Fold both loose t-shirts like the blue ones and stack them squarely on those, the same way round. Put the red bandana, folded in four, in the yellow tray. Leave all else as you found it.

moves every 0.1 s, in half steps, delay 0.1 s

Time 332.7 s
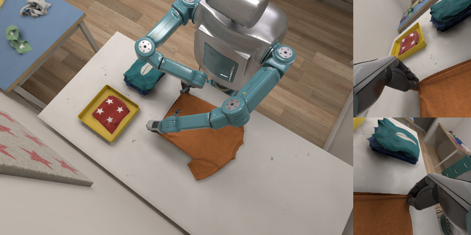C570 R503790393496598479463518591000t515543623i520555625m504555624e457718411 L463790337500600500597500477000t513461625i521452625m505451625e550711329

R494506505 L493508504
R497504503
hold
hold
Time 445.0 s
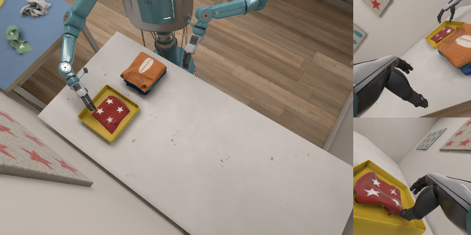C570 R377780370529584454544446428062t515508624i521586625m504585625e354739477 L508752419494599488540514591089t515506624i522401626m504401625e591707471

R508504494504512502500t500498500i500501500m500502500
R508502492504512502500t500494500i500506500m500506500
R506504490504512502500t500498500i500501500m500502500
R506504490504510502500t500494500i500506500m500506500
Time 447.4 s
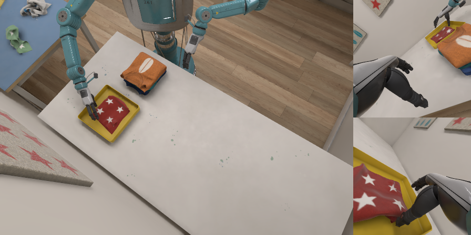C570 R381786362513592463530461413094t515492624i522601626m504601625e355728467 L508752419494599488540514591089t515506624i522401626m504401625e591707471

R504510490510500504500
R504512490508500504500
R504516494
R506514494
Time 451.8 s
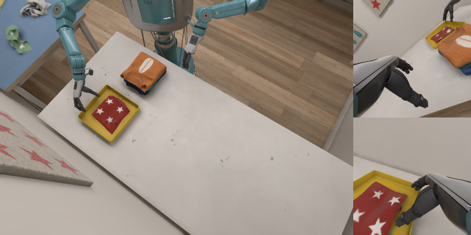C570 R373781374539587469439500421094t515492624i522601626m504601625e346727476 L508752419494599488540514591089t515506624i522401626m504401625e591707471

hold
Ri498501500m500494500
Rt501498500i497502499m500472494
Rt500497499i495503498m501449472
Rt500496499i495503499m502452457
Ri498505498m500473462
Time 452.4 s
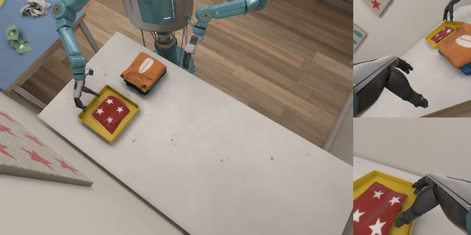C570 R373781374539587469439500421076t515489623i518600626m506560609e346727476 L508752419494599488540514591089t515506624i522401626m504401625e591707471

Ri497506498
Ri499502499m501498490
Rm501499494
hold
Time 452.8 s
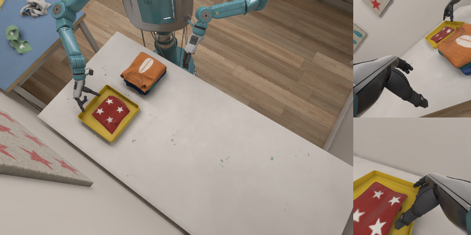C570 R373781374539587469439500421072t515488623i515605624m506544577e346727476 L508752419494599488540514591089t515506624i522401626m504401625e591707471

Rm500500498
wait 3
R500502500t500503501i500498501
R500506502i499495502
R502508502t500504501
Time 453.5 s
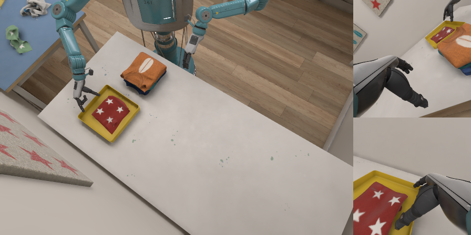C570 R373781374539587469439500421070t515489623i515605624m506543574e346727476 L508752419494599488540514591089t515506624i522401626m504401625e591707471

R502508502t500502501i500494502
R502510502t500510502i500488502m500500498
R502510502t500506500i500497500m500500499
R502510500t500504500i500499499m500500501
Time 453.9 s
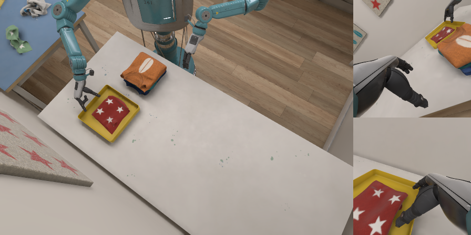C570 R374783374540587469439500421059t515495625i515594627m506543573e347728477 L508752419494599488540514591089t515506624i522401626m504401625e591707471

R500510500t500502499i500501499m500500501
R500510502i500498499
R502510502t500505500i500496500
R502512500t500504500i500496500
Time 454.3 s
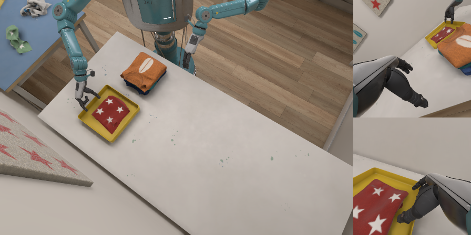C570 R374785374539587469439500421054t515499625i515593625m506543574e347729477 L508752419494599488540514591089t515506624i522401626m504401625e591707471

R502512500t500506500i500495500
R502512502t500503500i500496500
R502512502t500505500i500496500
R500514500i500495500
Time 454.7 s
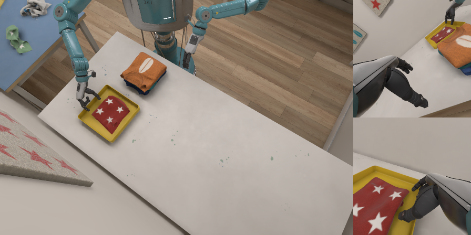C570 R375788375540587469439500421046t515504625i515588625m506543574e348730477 L508752419494599488540514591089t515506624i522401626m504401625e591707471

R502516498t500505500
R502518500i500495500
R504518500t500505500i500495500
R504516498t500503500i500495500
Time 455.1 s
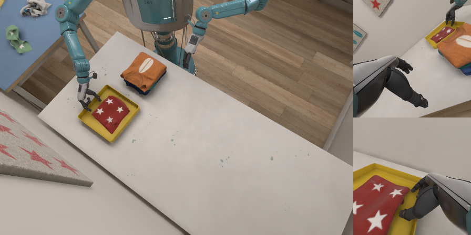C570 R375792375539587469439500421039t515509625i515582625m506543574e349732476 L508752419494599488540514591089t515506624i522401626m504401625e591707471

R504514498t500505500i500495500
R504512498t500503500i500496500
R504512498t500503500i500496500
R504510498t500504500
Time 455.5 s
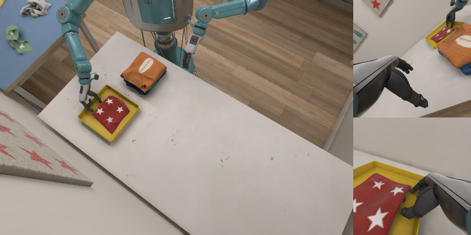C570 R376794374539587469439500421031t515514625i515577625m506543574e351733475 L509752419494599488540514591089t515506624i522401626m504401625e591707471

R504506498
R504504498t500501500i500498500
R506504496t501507499i501492499m500500498
R508504494t501514497i502485497m500500497
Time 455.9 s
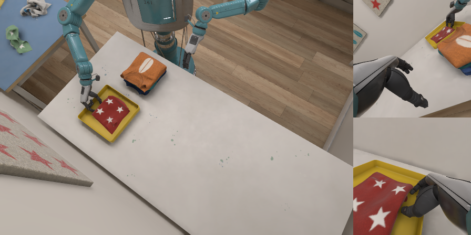C570 R377795374539587469439500421027t515517625i515574625m506543574e352734475 L508752419494599488540514591089t515506624i522401626m504401625e591707471

R508502494t501515497i502486497m500500497
R508502494t499498501i499506501m500500502
R506500494m500500502
R506500496t499491502m500500502
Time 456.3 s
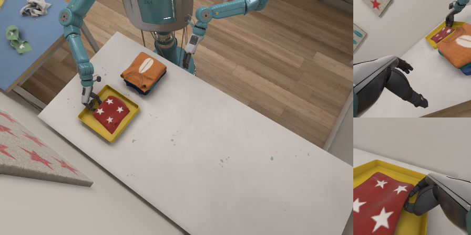C570 R378796372540587469439500421013t516527623i516567625m506543573e353735474 L508752419494599488540514591089t515506624i522401626m504401625e591707471

R504502498t499493500m500500501
Rt499494500
R502502500
hold
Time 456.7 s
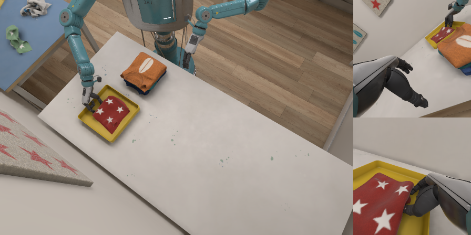C570 R379795372539587469439500421024t516519624i515573625m506543574e353735473 L508752419494599488540514591089t515506624i522401626m504401625e591707471

Rt499498501
Rt499502500i500498500
Rt500503500i500497500
R500504498t500509499i501492499m500500498
R500504496t500514497i501487497m500500497
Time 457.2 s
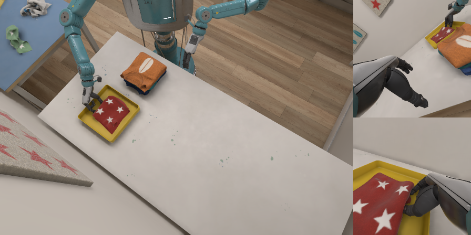C570 R379795372540587469439500421020t516521624i516570625m506543574e353735473 L509752419494599488540514591089t515506624i522401626m504401625e591707471

R500504496t500514497i501488497m500500497
Rt500511498i501491498m500500497
Rm500500497
Rt500504500i500496500m500500497
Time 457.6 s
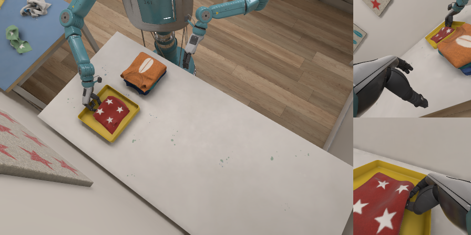C570 R379796371540587469439500421000t517535622i517557623m506543570e354735473 L508752419494599488540514591089t515506624i522401626m504401625e591707471

Rt499500501i499500501m500500497
R500500498t499497501i499502501m500500497
Rt499499501i499501501m500500497
Rm500501498
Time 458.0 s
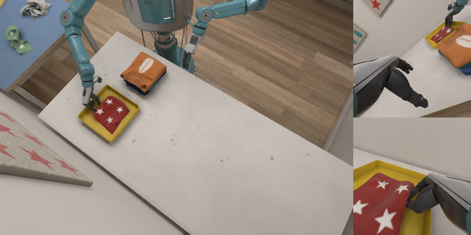C570 R379796371540587469439500421001t516535623i516558624m506543566e354735473 L508752419494599488540514591089t515506624i522401626m504401625e591707471

Rt499501500i500499500
R498502498t500503499i501496499m500501499
Rt500504499i501495499m500501499e500494496
Rt500505499i501494499
R498500498t500505499m500501499
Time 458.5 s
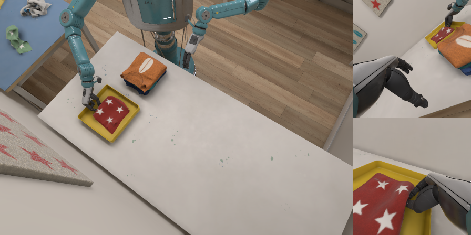C570 R379796371540587469439500421000t516537623i517555624m506545564e354734472 L509752419494599488540514591089t515506624i522401626m504401625e591707471

Rt500506498i501494498m500500499
Rt500506499
R500502498t499502500i500499500
Rm500500501
Rt499503499i500497499
Rt500505499i501495499
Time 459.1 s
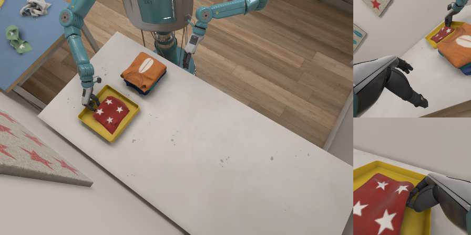C570 R379796371540587469439500421000t516537623i517555625m506545564e354734472 L508752419494599488540514591089t515506624i522401626m504401625e591707471

Rt500506498i501494498
Rt500508498i501492498m500500499
Rt500510497i501491497
R498502500i501490496
R498502498t500511496
R496502494
R494502492
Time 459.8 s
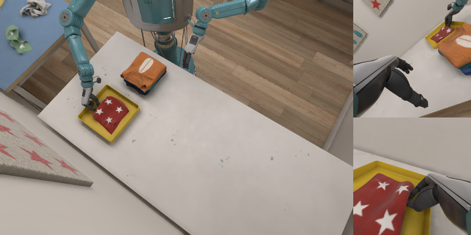C570 R378796370539587469439500421000t517538623i516554624m507545563e354734472 L508752419494599488540514591089t515506624i522401626m504401625e591707471

R492500492
R490500492t499507498i501494498
R490500492t499503499i500498499
R490500492m500500501
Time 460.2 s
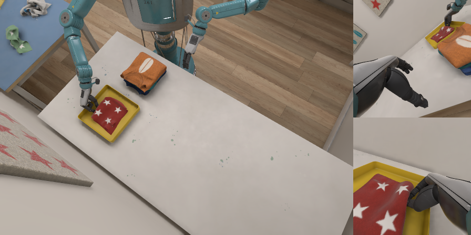C570 R376795369540587469439500421000t517538624i516554624m507545563e354733471 L508752419494599488540514591089t515506624i522401626m504401625e591707471

R490500492
R492498492m500500502
R492498492
R492500492
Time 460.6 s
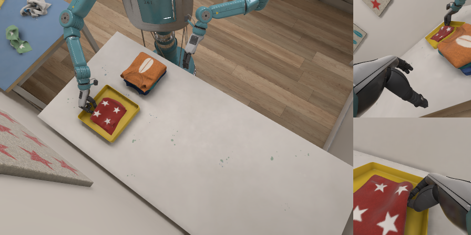C570 R374795367539587469439500421000t516538623i516555624m507545565e355733470 L508752419494599488540514591089t515506624i522401626m504401625e591707471

R494500492
R494500494
hold
hold
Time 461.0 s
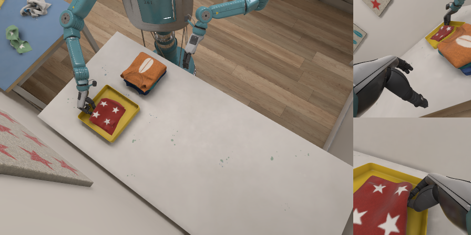C570 R373795366539587469439500421000t516538623i516555624m507544565e356733469 L508752419494599488540514591089t515506624i522401626m504401625e591707471

Rm500499500
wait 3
R502500498 B501501498
R506500496500498500500 B501502496
R510500496 B501502495
R512500496500496500500 B502503493
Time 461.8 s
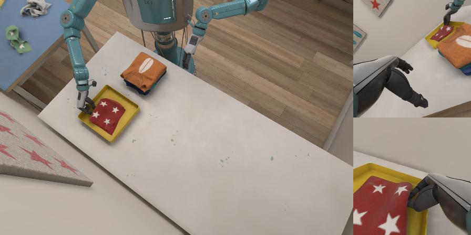C570 R373795366539587469438500421000t516538623i516555624m507544565e356733469 L508752418494599488541514590089t515506624i522401626m504401625e591707470

R514500494500496500500 B503503491
R516500489500496500500 B503504489
R520500491500496500500 B504505488
R522500491500494500500 B504505486
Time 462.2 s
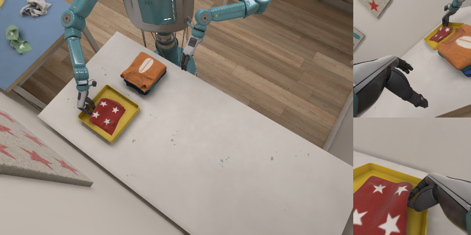C570 R373795366539587469438500421000t516538623i516555624m507544565e358733469 L506752416494599488544514589089t515506624i522401626m504401625e591707464

R523500488500494500500 B504506485
R525500488500492500500 B505506483
R529500487500492500500 B506507482
R531500485500492500500 B506507481
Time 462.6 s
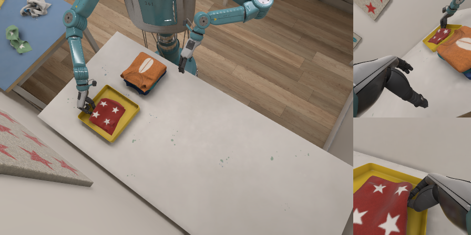C570 R373795366540587469439500421000t516538623i516555624m507544565e360733469 L503752411493599488548514586089t515506624i522401626m504401625e590707456

R532500484500492500500 B506508480
R532500486500492500500 B506508479
R534500485500492500500 B506508478
R534500482500490500500 B506508477
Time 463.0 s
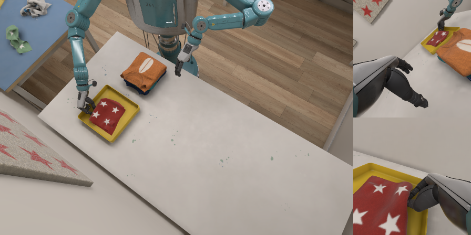C570 R373795366539587469438500421000t516538623i516555624m507544565e363734470 L499752407493599489554514583089t515506624i522401626m504401625e588707445

R535500481500490500500e516494479 B507509476
R535500483500490500500e516494478 B507509476
R537500484500490500500e516496480 B507509477
R537500485500490500500 B507509477
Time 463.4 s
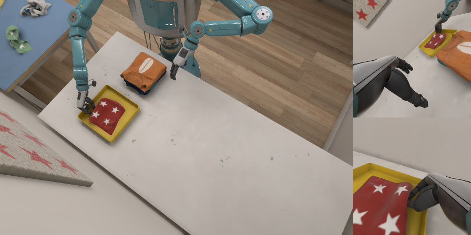C570 R373795366539587469439500421000t516538623i516555624m507544565e367733470 L494752401492599489560514579089t515506624i522401626m504401625e586707433

R537500482500490500500 B507509476
R536500482500490500500 B507509476
R537500483500492500500 B507509476
R535500485500492500500 B507509477
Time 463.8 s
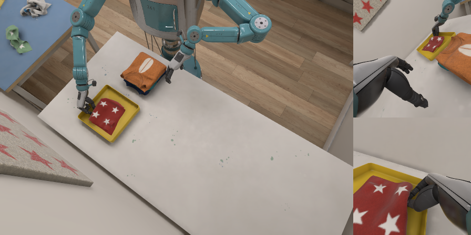C570 R373795366539587469438500421000t516538623i516555624m507544565e370733470 L488752396491599490565514574089t515506624i522401626m504401625e582707422

R535500484500490500500 B506508478
R534500483500490500500 B506508479
R531500486500492500500 B506508479
R531500486500492500500 B506508480
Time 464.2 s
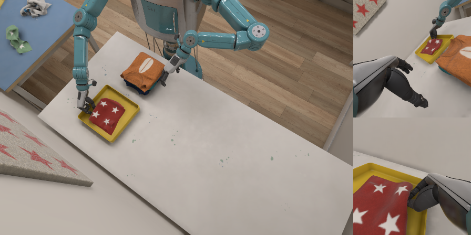C570 R373795366539587469438500421000t516538623i516555624m507544565e374733470 L483752393490599490570514570089t515506624i522401626m504401625e579707411

R527500487500492500500 B506507481
R527500486500494500500 B505506483
R523500487500494500500 B504506484
R522500490500494500500 B504506485
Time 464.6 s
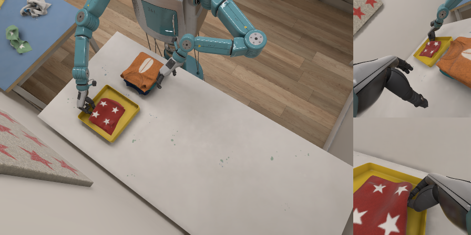C570 R373795366539587469438500422000t516538623i516555624m507544565e377733470 L479752390490599491574513566089t515506624i522401626m504401625e575707403

R520500490500494500500 B504505487
R518502491500496500500 B504504489
R514500493500496500500 B503504490
R513500495 B502503492
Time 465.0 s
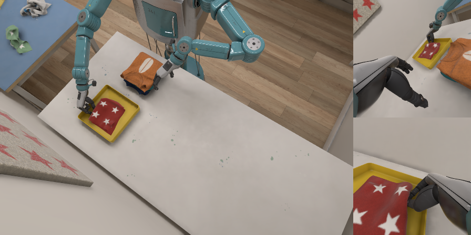C570 R373795366539587469438500422000t516538623i516555624m507544565e378733469 L475752387490599491576514563089t515506624i522401626m504401625e572707398

R509500495500498500500 B501502494
R507500496500498500500 B501502496
R504500498 B501501497
hold
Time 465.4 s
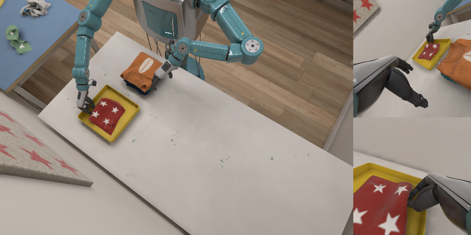C570 R373795366539587469438500422000t516538623i516555624m507544565e379733469 L474752387489599492577514562089t515506624i522401626m504401625e571707396

hold
hold
hold
hold
R500498500 L500498500
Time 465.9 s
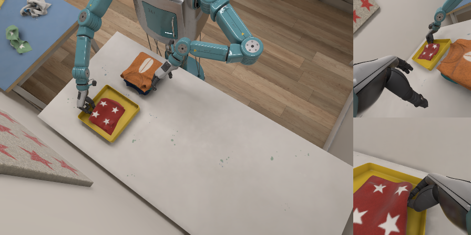C570 R373795366539587469438500422000t516538623i516555624m507544565e379733469 L474752387489599492577514562089t515506624i522401626m504401625e571707396

Re489506504 Le499506498
Re480514509 L500498500e500512496
Re472522511 Le498518492
R499496498e470524512 Le497518490
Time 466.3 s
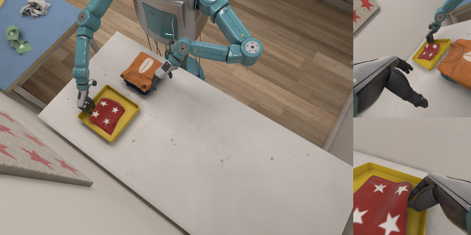C570 R373795366539587469438500422000t516538623i516555624m507544565e376736471 L474751387489599491577514562089t515506624i522401626m504401625e571709395

Re471526509 Le497522490
Re473526508 Le497522490
Re474526507 Le497522490
R498500501e478524505 L500500500e495520491
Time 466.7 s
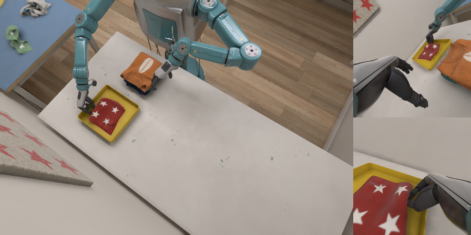C570 R373795366539587469438500422000t516538623i516555624m507544565e370742473 L474751387489599491577514562089t515506624i522401626m504401625e570714393

Re484520504 Le495518491
R500500500e489514501 L499502498e497512495
Re496506500 Le498506496
R500502500 L500500500
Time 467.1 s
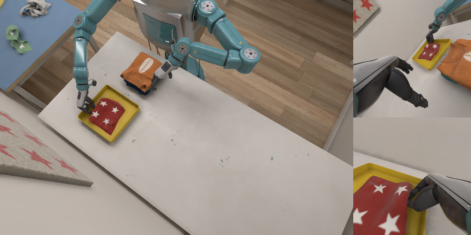C570 R373795366539587469438500422000t516538623i516555624m507544565e367745473 L474752387489599491577514562089t515506624i522401626m504401625e570716391

hold
hold
hold
L491504496500502500500t500499500m500501500
